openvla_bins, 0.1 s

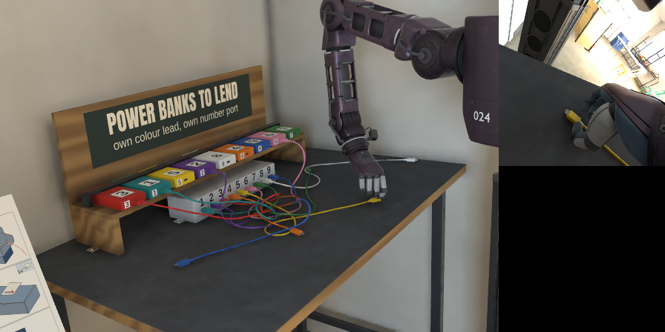R 300 77 1301, 8 95 29, 36 24 -90, 11, tips 15 23 91, 15 56 92, 5 36 63, -8 34 55, -18 33 50. Base. Camera 1322, -9 -95 -29

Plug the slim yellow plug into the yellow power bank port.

129 131 129 128 128 128 33 128 128 128 128 128 128 128 128 128 128 128 128 128 128 128 128 128 128
